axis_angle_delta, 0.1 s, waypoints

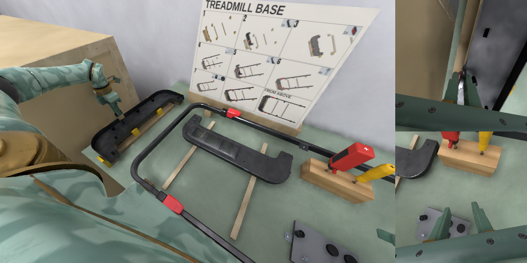R 405 -354 153, 43 24 -87, 51 -86 1, 40. L 361 665 98, 0 0 -100, 0 -100 0, 11. Base. Head 32 50. Camera 145 41 554, 54 34 -77, 53 -85 0

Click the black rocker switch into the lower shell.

right position: 0.0 0.0 0.0
left position: 0.0 0.0 -0.9; gripper: 0.0
base: 0.0 0.0 0.0
head: -0.9 0.5
